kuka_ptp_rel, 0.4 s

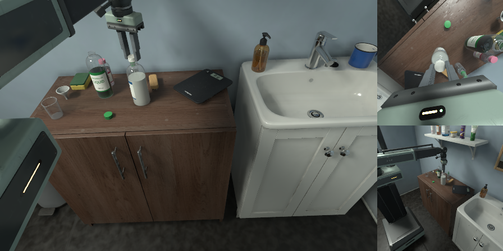R joints -79 193 0 -90 -166, 190 700 205, 0 0 -100, -90 43 1, 31. Torso joints 761. Camera 389 -64 587, -1 72 -69, 100 -2 -4

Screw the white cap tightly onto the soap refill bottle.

GRIP(21.0)
SET_torso({t1 -6.4})
